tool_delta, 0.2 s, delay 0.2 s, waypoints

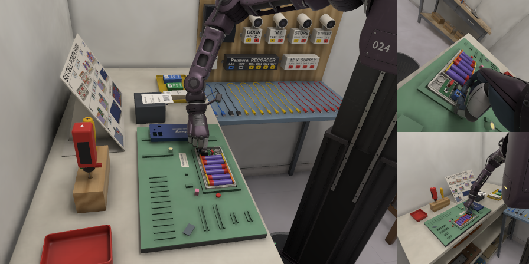R 49 562 759, 4 100 5, 14 5 -99, 4, tips 14 26 91, 15 48 92, 6 37 54, -8 35 48, -18 35 44. Base. Camera 603, 4 55 83, 100 -7 0

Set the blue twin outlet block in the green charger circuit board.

R500499505500499500496t501504499i501497498m500500500r500499500l500500500 B500500500
